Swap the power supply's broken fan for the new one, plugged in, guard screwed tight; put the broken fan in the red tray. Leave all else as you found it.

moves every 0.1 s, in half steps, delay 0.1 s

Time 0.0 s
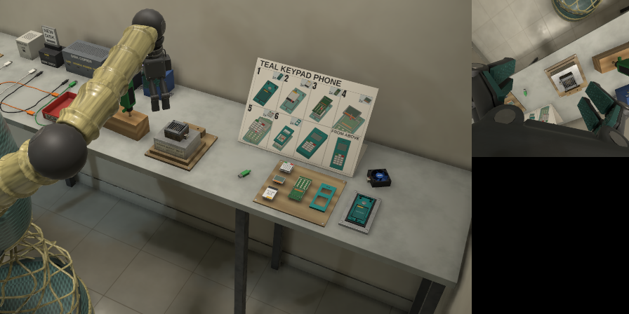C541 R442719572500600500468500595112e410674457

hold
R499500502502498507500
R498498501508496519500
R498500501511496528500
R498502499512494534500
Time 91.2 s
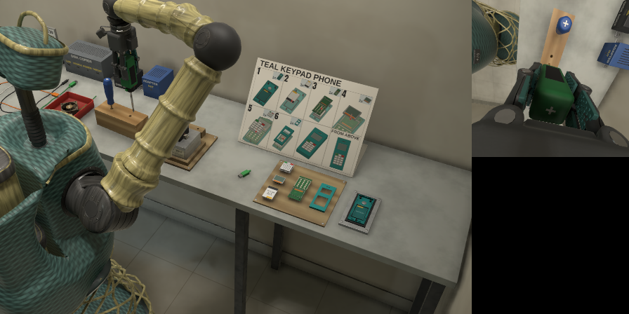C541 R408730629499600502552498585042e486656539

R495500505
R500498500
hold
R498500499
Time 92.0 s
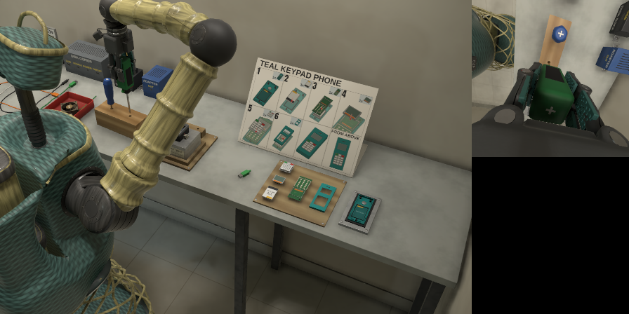C541 R406735630499600503553498585042e486657541

R500546500
R500556500
R500558500
R499552498500500500525
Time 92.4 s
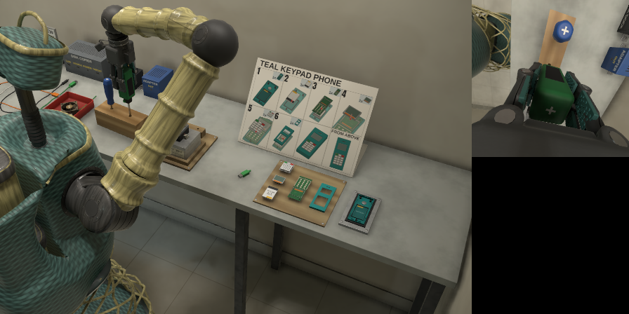C541 R406745630499600503553498585042e487659544

R500530500
R500508500
hold
hold
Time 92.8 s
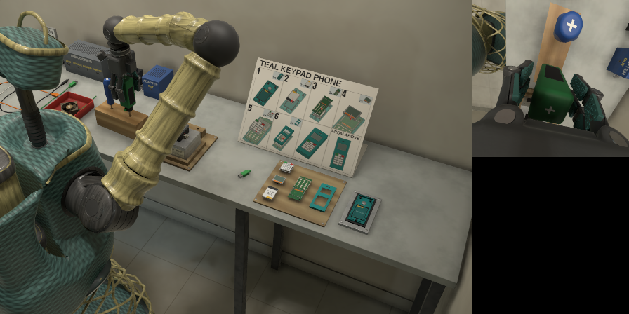C541 R406752630499600503553498585067e487661546

hold
R500468500498500499500
R500434500e491482479
R500414500496500499500
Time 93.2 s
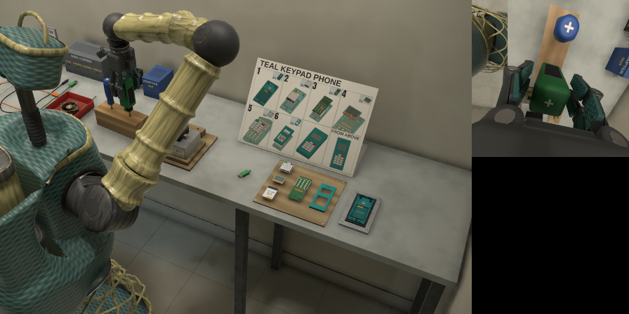C541 R407745631499600502553499585067e487659544

R501412502496500499482
R516436517494500500500
R531466531488500505460
R544492547483500508472
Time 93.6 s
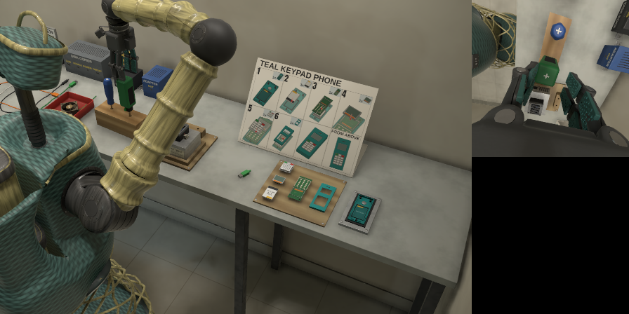C541 R410731633497600497553504585030e487659543

R550510552483500510479
R542534544483500510500
R531558531481500510496
R515582514481500510500
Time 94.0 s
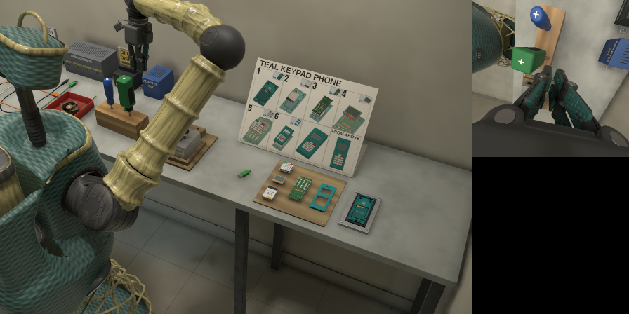C541 R419736642490598485552518584006e491666551

R501600502483500510495e520548542
R497606495485500511500
R495600495485500509500
R494580490488500507500
